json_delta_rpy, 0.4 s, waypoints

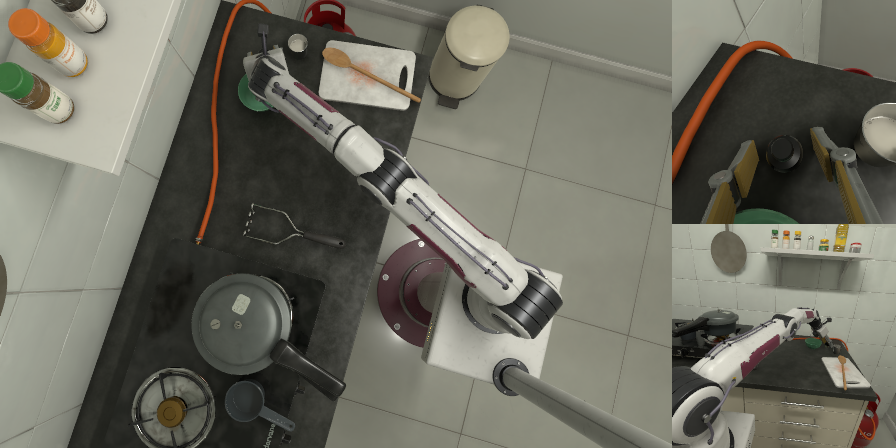R 774 -464 870, 34 -55 -77, -85 -53 0, 60. Camera 414 62 2031, 4 -12 -99, -96 -28 0

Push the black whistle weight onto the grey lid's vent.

{"arm": {"position": {"x": 0.5, "y": 0.0, "z": -0.3}, "rotation": {"roll": 0.0, "pitch": 0.1, "yaw": 0.1}, "grip": 0.14}}
